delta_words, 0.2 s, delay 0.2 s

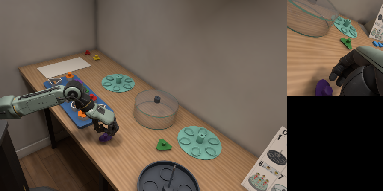R -108 753 740, 0 100 0, 100 0 -4, 34, tips 19 29 149, 31 83 150, 8 83 150, -13 48 80. Base. Camera 812, 6 58 81, 99 -10 0

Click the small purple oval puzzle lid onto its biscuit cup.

R right 1 down 4 away 1 tipaway 0 open 1t500500500i500500500m500501500r500500500 B500500500
